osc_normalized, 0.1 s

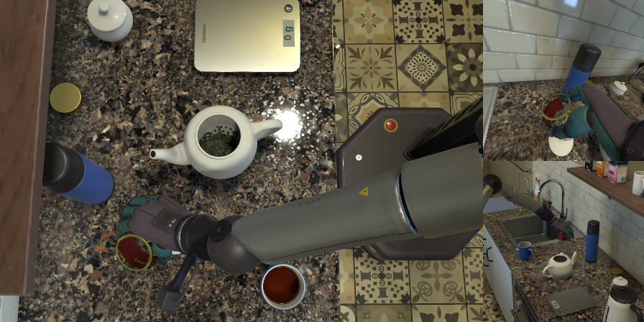R 673 -352 161, 37 0 -93, 14 -99 5, 68, tips 19 11 128, 25 94 127, 1 94 131, -13 107 122, -28 104 102. Camera 568 -226 1022, -12 -13 -98, -71 70 -1

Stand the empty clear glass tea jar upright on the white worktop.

[0.068, 0.020, -0.033, 0.024, -0.122, -0.002, -0.10, 0.000, 0.000, 0.000, 0.000, 0.000, 0.000, 0.000, 0.000, 0.000, 0.000, 0.000, 0.000, 0.000, 0.000, 0.000]
